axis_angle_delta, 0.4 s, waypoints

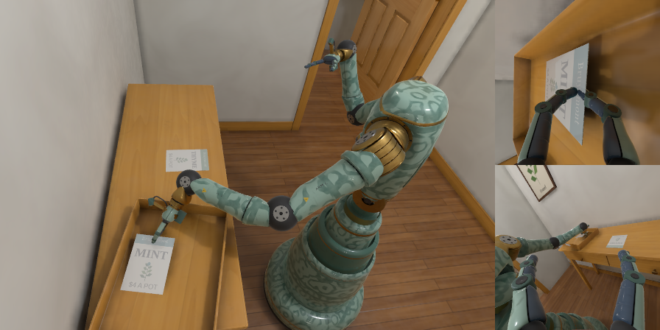R 343 -106 286, 11 99 -7, 92 -13 -36, 83, tips 0 -50 96, 0 49 97. L 402 574 32, -1 77 -64, 38 -59 -72, 0, tips 0 5 97, 0 -5 97. Camera 34 823 779, 33 -61 -72, -80 -58 12

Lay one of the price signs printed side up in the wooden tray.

right position: 0.0 -0.1 0.0
left position: 0.0 0.0 -0.2; rotation: -0.88 -0.47 0.02 0.3; gripper: 0.9; thumb: 0.0 0.7 -0.1; index: 0.0 -0.8 0.0
